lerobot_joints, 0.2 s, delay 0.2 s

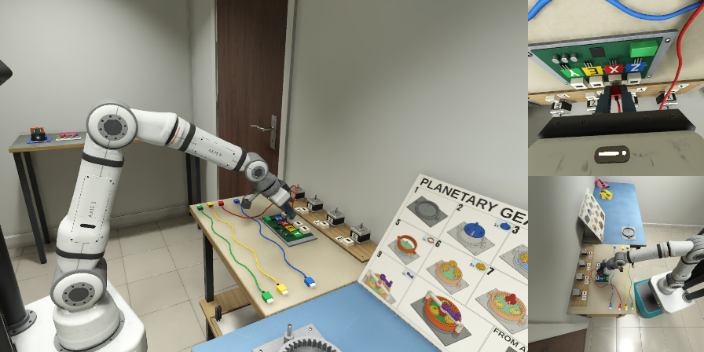R joints 20 12 106 6 23 -8, 627 -200 45, 60 -18 -78, 29 96 1, 17. Torso joints 204. Camera -80 -744 495, 68 64 -35, 70 -72 4
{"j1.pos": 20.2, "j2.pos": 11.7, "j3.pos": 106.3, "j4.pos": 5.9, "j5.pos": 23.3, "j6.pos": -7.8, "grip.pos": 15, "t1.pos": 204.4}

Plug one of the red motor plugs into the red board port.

{"j1.pos": 20.1, "j2.pos": 12.9, "j3.pos": 107.6, "j4.pos": 5.5, "j5.pos": 21.2, "j6.pos": -7.5, "grip.pos": 0, "t1.pos": 203.7}
